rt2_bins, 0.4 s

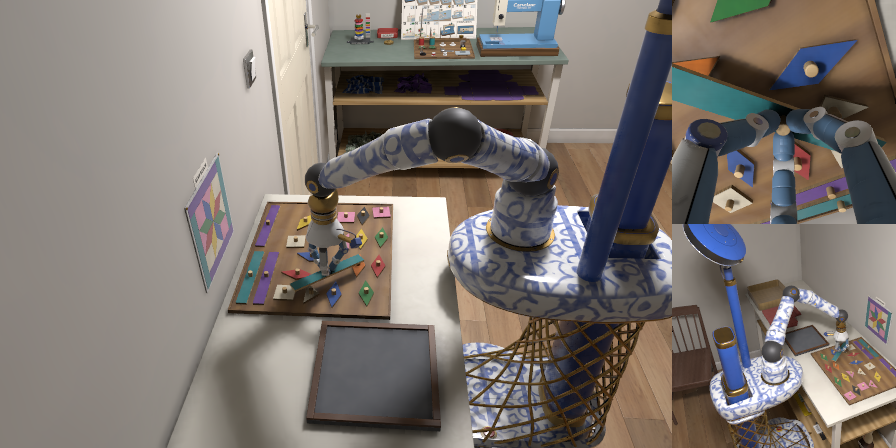R 527 88 865, 1 0 -100, 88 48 1, 7, tips 0 -12 146, 10 5 146, -10 5 146. Base. Camera 372 1073 1717, 10 -80 -59, -99 -9 -5

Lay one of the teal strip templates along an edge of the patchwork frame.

0 79 202 128 128 128 57 255 128 128 128 128 128 128 128 128 128 128 128 128
